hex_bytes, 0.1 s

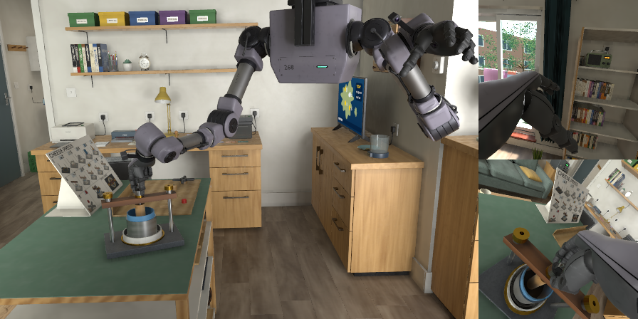R -346 416 1285, 0 100 1, -54 -1 84, 24, tips 11 27 124, 22 67 126, 5 65 125, -12 43 55, -28 40 51. L 369 9 813, -52 59 -62, -45 42 79, 96, tips 15 12 123, 26 -105 124, 5 -106 125, -16 -106 122, -40 -102 103. Base. Camera 607, -1 24 97, 100 2 0

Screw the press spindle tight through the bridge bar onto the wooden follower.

800800800800800800B778017E480080081D80080081E803800800800800800800800800800800800800000800800800800800800800800800800800800800800800800800800
